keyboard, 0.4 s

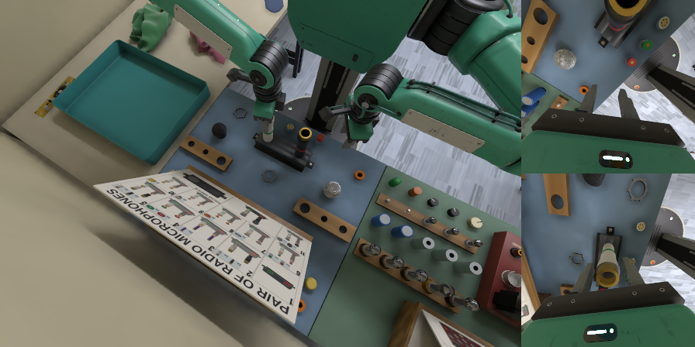R -3 595 377, -1 100 -1, 23 1 97, 55. L 220 604 318, 0 100 0, 2 0 100, 40. Base. Camera 745, -4 94 33, 100 4 0

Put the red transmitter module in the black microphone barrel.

R> r23 L> a17 f21 w21 q5
